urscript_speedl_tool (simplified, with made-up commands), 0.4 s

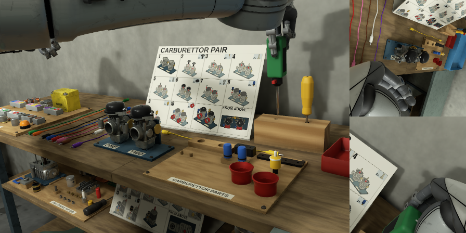R 266 120 912, 0 100 0, 58 1 81, 35, tips 14 22 134, 25 73 135, 6 73 135, -11 47 60. L -414 45 1092, 28 -18 -94, -47 -88 3, 22, tips 15 -31 134, 25 -69 136, 6 -70 135, -11 -70 131. Base. Camera 1204, -2 30 95, 100 8 0

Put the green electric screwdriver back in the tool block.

right: speedl(in_tool([0.009, -0.001, 0.018, 0.00, 0.00, 0.00]), a=5)
right: rq_move(205)
right: set_thumb([-0.003, 0.000, 0.000])
right: set_index([0.000, 0.000, 0.000])
right: set_middle([0.000, 0.000, 0.000])
right: set_ring([0.000, 0.000, 0.000])
left: speedl(in_tool([0.000, 0.000, 0.000, 0.00, 0.00, 0.00]), a=5)
left: rq_move(201)
left: set_thumb([0.000, 0.000, 0.000])
left: set_index([0.000, 0.000, 0.000])
left: set_middle([0.000, 0.000, 0.000])
left: set_ring([0.000, 0.000, 0.000])
set_base([0.000, 0.000, 0.000])
